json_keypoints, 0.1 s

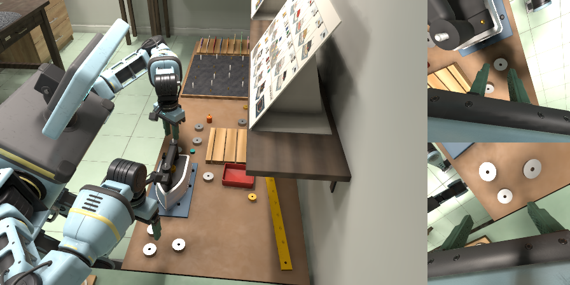R 405 -200 109, -1 0 -100, 95 -30 -1, 97. L 409 201 116, 0 0 -100, -82 58 1, 33. Base. Camera 668 -702 862, -9 76 -65, 99 11 -1
{"right": {"points": [406.2, -200.4, 229.2, 349.0, -182.8, 109.8, 461.0, -217.6, 108.7]}, "left": {"points": [409.7, 200.9, 236.3, 387.7, 216.4, 116.5, 430.6, 186.0, 116.2]}, "base": [0.0, 0.0, 0.000]}

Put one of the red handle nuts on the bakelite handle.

{"right": {"points": [406.4, -199.8, 229.3, 349.3, -182.2, 109.8, 461.2, -217.1, 108.7]}, "left": {"points": [409.7, 201.4, 236.3, 387.7, 216.8, 116.4, 430.6, 186.4, 116.2]}, "base": [-2.7, 18.5, -0.020]}
